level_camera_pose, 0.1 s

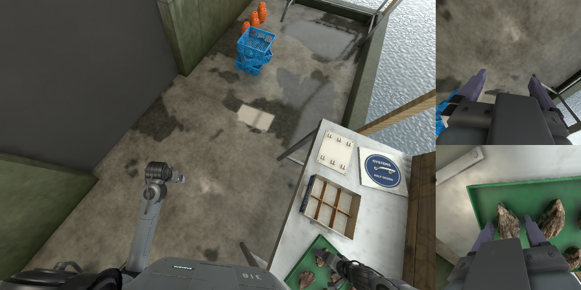R 505 846 -251, 0 100 0, 74 0 -67, 66. L -230 761 112, 0 100 0, 100 0 -10, 94. Base. Camera 870, 0 93 37, 100 0 0
R626711187500600500574500433066 L442690278500600500600500490094 B500500500

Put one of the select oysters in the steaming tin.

R626711188500600500574500433038
